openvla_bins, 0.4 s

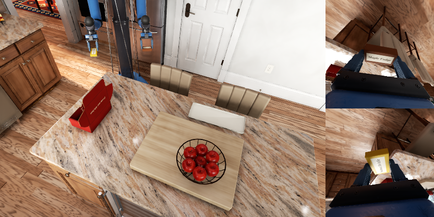R -595 -508 1718, 2 92 40, 99 -8 12, 54. L -141 -545 1775, 3 92 40, 99 -8 12, 83. Base. Camera 1123, 4 -67 -75

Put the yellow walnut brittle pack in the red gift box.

128 128 128 128 128 128 141 128 128 128 128 128 128 219 122 107 130
